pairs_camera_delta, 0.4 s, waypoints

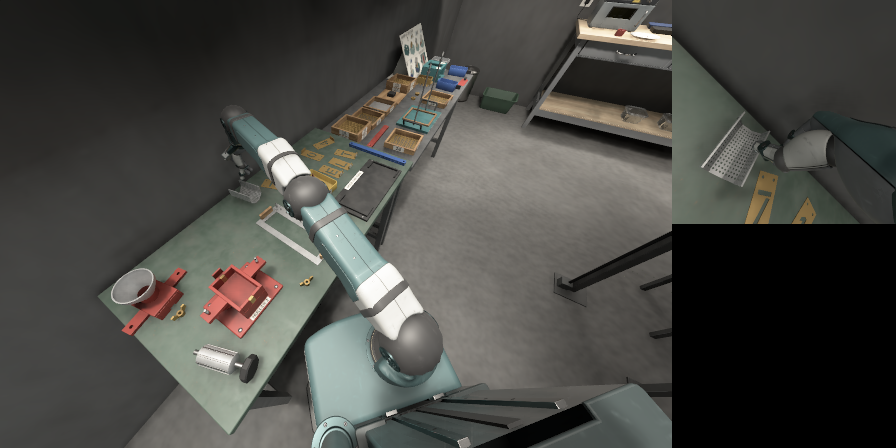R -328 -198 844, 26 59 77, -79 -33 51, 0, tips 53 44 118, 21 45 120, 4 46 118. Base. Camera 648, 0 -61 -79

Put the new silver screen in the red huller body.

position x=-1 y=+6 z=+10 rotation rx=+0.5 ry=-0.3 rz=-0.4 thumb thumb_x=+0 thumb_y=-1 thumb_z=-1 index index_x=+0 index_y=+0 index_z=+0 middle middle_x=+0 middle_y=+0 middle_z=+0 | base forward=+0 left=+0 turn_left=+0.0
